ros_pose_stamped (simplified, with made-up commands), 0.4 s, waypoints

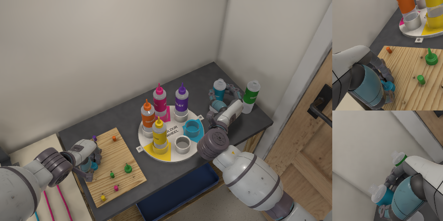R 775 -102 925, 98 8 -20, 8 -100 -1, 39, tips 22 30 153, 33 89 154, 9 89 153. L 607 409 828, -1 -1 -100, -94 35 1, 17, tips 21 -39 153, 34 -78 154, 9 -76 153. Base. Camera 129 215 1757, 58 -10 -81, -18 -98 -1
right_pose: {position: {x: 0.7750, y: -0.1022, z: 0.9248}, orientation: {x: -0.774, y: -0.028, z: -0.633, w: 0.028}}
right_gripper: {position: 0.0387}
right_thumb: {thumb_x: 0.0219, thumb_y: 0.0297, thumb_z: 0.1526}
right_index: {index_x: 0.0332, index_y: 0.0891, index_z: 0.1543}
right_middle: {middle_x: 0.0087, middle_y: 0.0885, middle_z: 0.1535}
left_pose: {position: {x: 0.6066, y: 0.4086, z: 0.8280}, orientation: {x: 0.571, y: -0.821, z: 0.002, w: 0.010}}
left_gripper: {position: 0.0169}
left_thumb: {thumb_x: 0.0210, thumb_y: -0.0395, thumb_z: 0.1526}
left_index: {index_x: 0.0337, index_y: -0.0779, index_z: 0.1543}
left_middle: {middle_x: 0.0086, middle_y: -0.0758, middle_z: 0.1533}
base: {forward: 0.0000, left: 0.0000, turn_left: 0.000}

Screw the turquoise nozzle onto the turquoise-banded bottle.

right_pose: {position: {x: 0.7754, y: -0.1030, z: 0.9278}, orientation: {x: -0.774, y: -0.028, z: -0.632, w: 0.028}}
right_gripper: {position: 0.0237}
right_thumb: {thumb_x: 0.0247, thumb_y: 0.0616, thumb_z: 0.1428}
right_index: {index_x: 0.0323, index_y: 0.0714, index_z: 0.1503}
right_middle: {middle_x: 0.0078, middle_y: 0.0719, middle_z: 0.1487}
left_pose: {position: {x: 0.6069, y: 0.4078, z: 0.8478}, orientation: {x: 0.586, y: -0.811, z: 0.002, w: 0.009}}
left_gripper: {position: 0.0009}
left_thumb: {thumb_x: 0.0239, thumb_y: -0.0585, thumb_z: 0.1462}
left_index: {index_x: 0.0317, index_y: -0.0669, index_z: 0.1503}
left_middle: {middle_x: 0.0086, middle_y: -0.0677, middle_z: 0.1493}
base: {forward: 0.0000, left: -0.0001, turn_left: 0.000}
